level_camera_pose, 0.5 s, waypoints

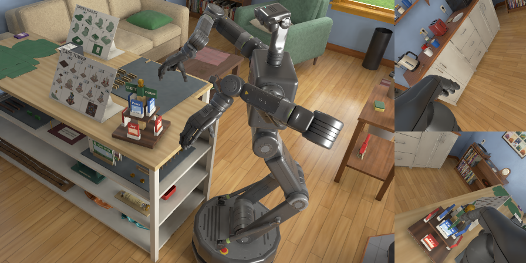R -56 831 1493, 0 100 0, -100 0 5, 96, tips 15 -12 123, 24 105 124, 6 106 125, -10 41 66, -22 39 59. L 54 768 972, 0 100 0, 89 0 45, 96, tips 15 12 123, 21 -106 124, 4 -106 125, -13 -107 122, -28 -104 102. Base. Camera 1183, 4 60 80, 100 -7 0
R486708623500600500400500505096t500500500i500500500m500500500r500500500l500500500 L513692493500600500589500545096t500500500i500500500m500500500r500500500l500500500 B500500500

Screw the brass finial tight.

done
